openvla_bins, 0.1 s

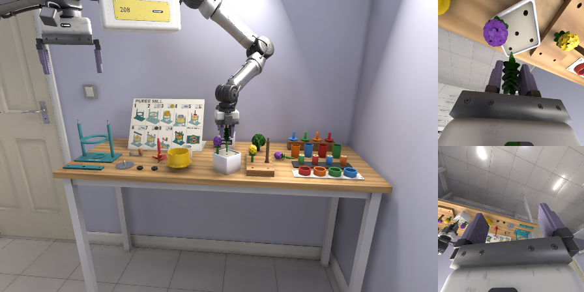R -331 -178 606, 0 95 32, -91 13 -38, 94. L 33 -49 1133, 0 94 33, 99 -5 13, 30. Base. Camera 503, -1 -95 -32

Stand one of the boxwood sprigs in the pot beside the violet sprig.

128 128 128 128 128 128 255 128 130 129 128 128 128 77 128 128 128
